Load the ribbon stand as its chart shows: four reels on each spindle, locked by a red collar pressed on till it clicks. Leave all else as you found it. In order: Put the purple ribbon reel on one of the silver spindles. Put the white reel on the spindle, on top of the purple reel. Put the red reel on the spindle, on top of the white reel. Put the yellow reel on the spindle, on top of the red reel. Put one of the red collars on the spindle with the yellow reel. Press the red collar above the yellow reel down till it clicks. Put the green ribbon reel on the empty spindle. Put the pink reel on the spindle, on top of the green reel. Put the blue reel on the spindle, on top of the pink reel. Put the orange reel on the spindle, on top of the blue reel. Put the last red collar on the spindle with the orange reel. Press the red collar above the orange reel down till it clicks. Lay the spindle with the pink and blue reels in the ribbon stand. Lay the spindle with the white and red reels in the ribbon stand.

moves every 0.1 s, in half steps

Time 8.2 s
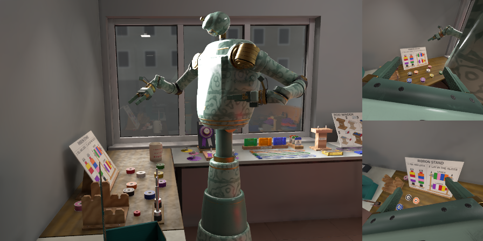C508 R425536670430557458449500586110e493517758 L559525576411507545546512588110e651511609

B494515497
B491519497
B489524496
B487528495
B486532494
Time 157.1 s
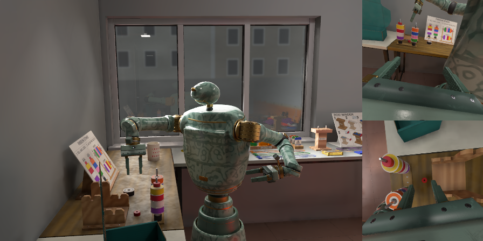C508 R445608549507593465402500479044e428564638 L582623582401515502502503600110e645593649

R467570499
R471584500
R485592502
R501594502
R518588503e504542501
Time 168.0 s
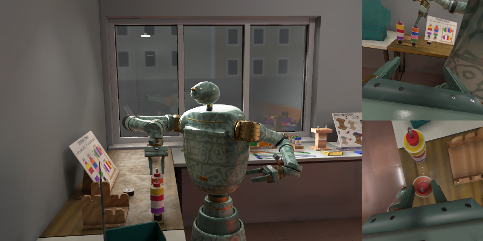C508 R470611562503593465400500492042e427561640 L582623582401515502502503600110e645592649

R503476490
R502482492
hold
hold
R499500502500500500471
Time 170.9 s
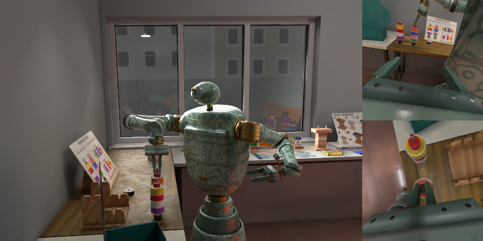C508 R470609561502593462400499492013e428559640 L582623582401515502502503600110e645593649

R500502500
R500496500
R500492500500500500529
hold
hold
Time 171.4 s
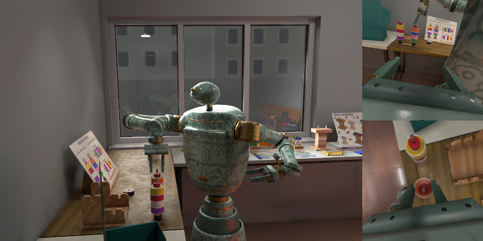C508 R470608561503593464400500492042e428559640 L582623582401515502502503600110e645592649

hold
R500502500
R501510504
R500518506
R500520508
R500516508
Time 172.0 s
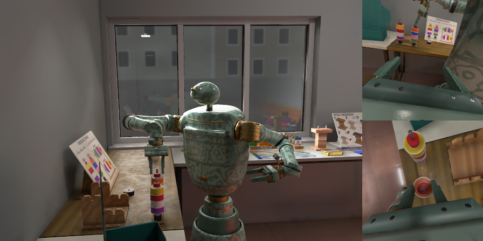C508 R470611561503593464400500492042e427560640 L582623582401515502502503600110e645592649

R501510504
R499504502
hold
R500500500500500500460
R500500500500500500460
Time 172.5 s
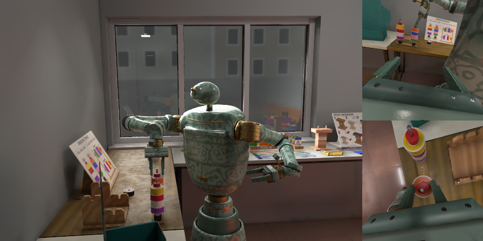C508 R470613562503593464400500492028e427561641 L582623582401515502502503600110e645592649

R500500500500500500472
hold
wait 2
R500492500
R500486500
R500486500
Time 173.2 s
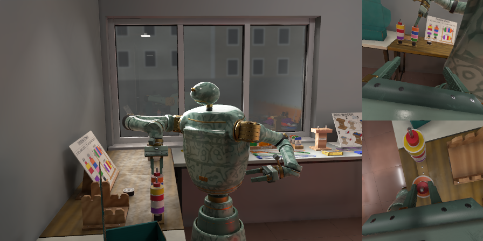C508 R470611562503593464400500492028e427560641 L582623582401515502502503600110e645593649

hold
R501496502
hold
hold
R500498500
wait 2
R502506501
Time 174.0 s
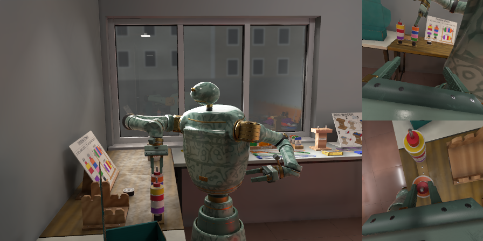C508 R470610562503593464400500492028e427560641 L582623582401515502502503600110e645593649

R502512501
R499512502
R499508502500500500526
R500504500
hold
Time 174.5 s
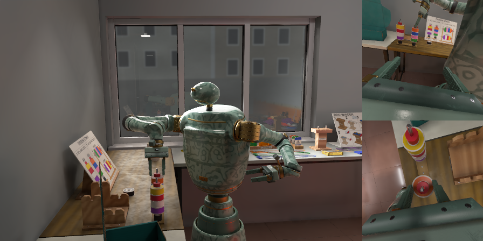C508 R470613562503593464400500492054e427561641 L582623582401515502502503600110e645593649

R500500500
R500496506500500500527
R499480527
R498468545496504501500
R500480544484512504500
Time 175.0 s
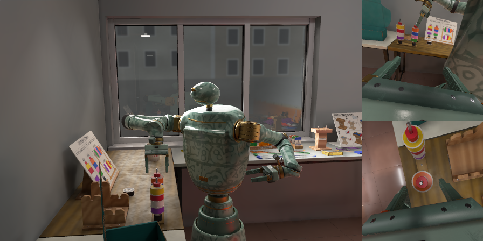C508 R470610567502593463400499493081e425559645 L582623582401515502502503600110e645593649

R503500532476518506500
R508514517472520505500
R509520507472522505500
R510522503470522504500
R510522503469522506500
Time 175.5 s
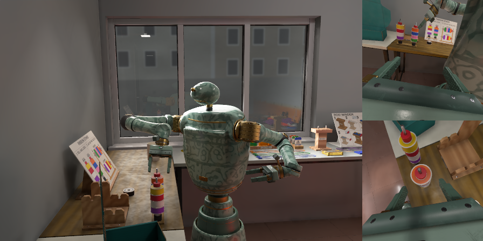C508 R471613572489581442401496513081e422563650 L582623582401515502502503600110e645593649

R508522502469522506500
R510524503469522506500
R509526505469522506500
R509526505469524506500
R507526504470522504500
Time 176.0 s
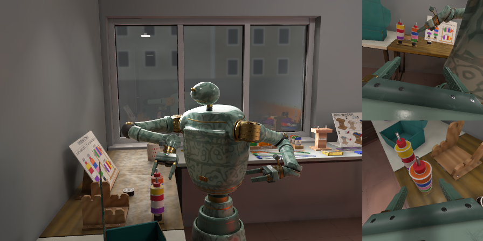C508 R473619572471561426406497534081e425574643 L582623582401515502502503600110e645593649

R507524504472520505500
R505514504482512503500
hold
hold
hold
hold
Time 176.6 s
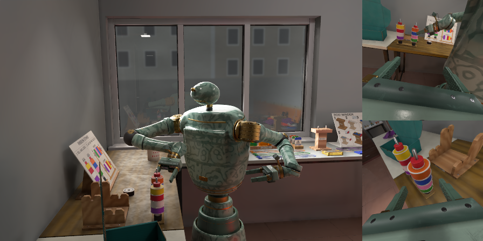C508 R474623573463550422410500543081e428583640 L582623582401515502502503600110e645593649

R491512481500502500500
R481524464
R478526459
R482522462
R484520467
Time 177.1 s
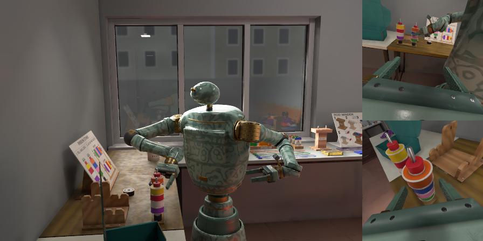C508 R471628565462550422410500544081e429583639 L582623582401515502502503600110e645593649

R487516473
R492510485
R497502495
hold
R500498500500500500472
R500500500
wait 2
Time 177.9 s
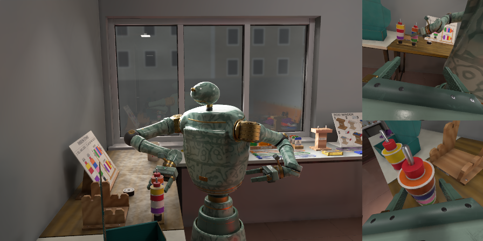C508 R469630561462550422410500543081e429583638 L582623582401515502502503600110e645593649

hold
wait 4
R500498500500500500492
hold
hold
R501476502
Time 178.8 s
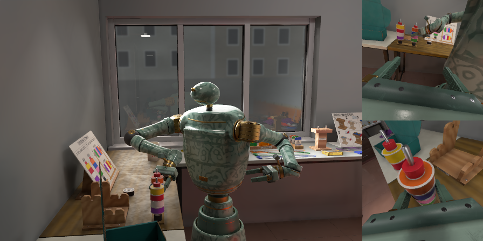C508 R469630561462550422410500543059e429583638 L582623582401515502502503600110e645593649

R499452502e496468501
R492442498497504495500e495464503
R485444496493510490500e494472507
R473458492488518484500
R465474490487522480500
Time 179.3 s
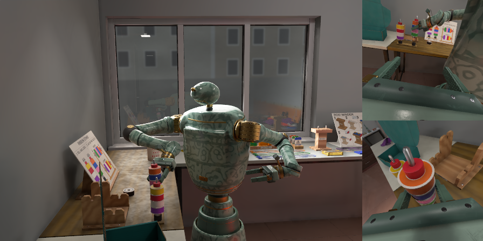C508 R466619561461550422412506548059e427577640 L582623582401515502502503600110e645593649

R461482489486524477500
R461484489486526477500
R461484489486526477500
R461484489486524477500
R461484491486524477500
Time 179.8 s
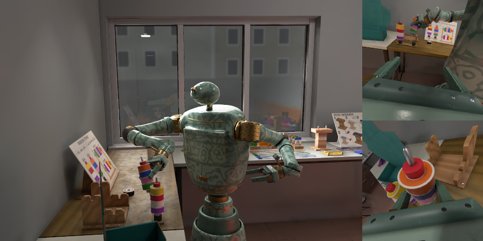C508 R455614557454549426431532565059e425579644 L582623582401515502502503600110e645593649

R463484492486524477500
R463484492484526477500
R463486490486526477500
R463486490486524477500
R463486492486524477500
